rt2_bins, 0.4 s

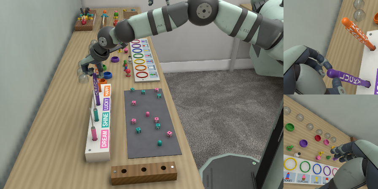R 546 -266 331, 0 0 -100, 97 -26 0, 81, tips 13 -10 103, 18 89 104, 3 90 105, -11 90 102. L 711 207 164, -1 0 -100, -95 32 1, 11, tips 15 -23 90, 15 -56 92, 6 -37 59, -9 -34 54. Base. Camera 361 940 600, 19 -82 -54, -98 -22 -1

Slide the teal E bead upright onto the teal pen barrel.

0 128 128 128 128 128 128 0 128 128 128 128 128 128 128 128 128 128 128 128 128 127 128 128 128 128 224 128 128 128 128 128 128 128 129 129 128 128 128 128 128 128
